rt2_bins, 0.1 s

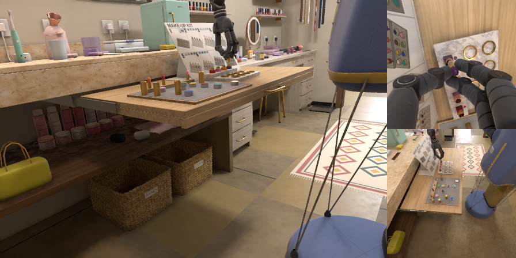R 624 -303 915, -18 6 -98, -90 39 19, 0, tips 0 -10 175, 15 14 178, -15 0 174. Base. Camera 164 985 987, 44 -84 -31, -89 -44 -7

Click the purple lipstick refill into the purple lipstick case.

0 128 128 127 128 128 128 255 128 128 128 128 128 128 128 128 128 128 128 128
